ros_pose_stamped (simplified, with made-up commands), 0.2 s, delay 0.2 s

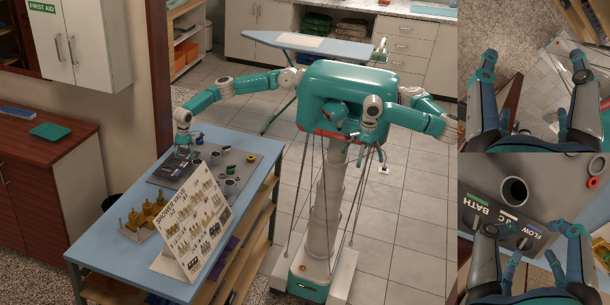R 366 -671 141, 0 0 -100, 97 -25 0, 58, tips 0 -36 123, 36 0 123, 0 36 123, -36 0 123. L 397 140 391, 0 0 -100, 0 -100 0, 126, tips 0 73 123, 73 0 123, 0 -73 123, -73 0 123. Base. Camera 1933 226 1348, -77 -32 -55, -40 91 2
right_pose: {position: {x: 0.3664, y: -0.6706, z: 0.1412}, orientation: {x: 0.789, y: 0.614, z: -0.002, w: 0.001}}
right_gripper: {position: 0.0582}
right_thumb: {thumb_x: 0.0000, thumb_y: -0.0359, thumb_z: 0.1231}
right_index: {index_x: 0.0358, index_y: 0.0000, index_z: 0.1230}
right_middle: {middle_x: 0.0000, middle_y: 0.0356, middle_z: 0.1229}
right_ring: {ring_x: -0.0359, ring_y: 0.0000, ring_z: 0.1231}
left_pose: {position: {x: 0.3967, y: 0.1402, z: 0.3906}, orientation: {x: -1.000, y: 0.001, z: 0.001, w: 0.001}}
left_gripper: {position: 0.1261}
left_thumb: {thumb_x: 0.0000, thumb_y: 0.0727, thumb_z: 0.1231}
left_index: {index_x: 0.0728, index_y: 0.0000, index_z: 0.1231}
left_middle: {middle_x: 0.0000, middle_y: -0.0728, middle_z: 0.1231}
left_ring: {ring_x: -0.0728, ring_y: 0.0000, ring_z: 0.1231}
base: {forward: 0.0000, left: 0.0000, turn_left: 0.000}

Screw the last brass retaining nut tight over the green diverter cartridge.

right_pose: {position: {x: 0.3657, y: -0.6707, z: 0.1415}, orientation: {x: 0.789, y: 0.614, z: -0.002, w: 0.001}}
right_gripper: {position: 0.0585}
right_thumb: {thumb_x: 0.0000, thumb_y: -0.0364, thumb_z: 0.1229}
right_index: {index_x: 0.0361, index_y: 0.0000, index_z: 0.1229}
right_middle: {middle_x: 0.0000, middle_y: 0.0358, middle_z: 0.1229}
right_ring: {ring_x: -0.0360, ring_y: 0.0000, ring_z: 0.1229}
left_pose: {position: {x: 0.3957, y: 0.1401, z: 0.3910}, orientation: {x: -1.000, y: 0.001, z: 0.001, w: 0.001}}
base: {forward: -0.1097, left: 0.0000, turn_left: 0.000}
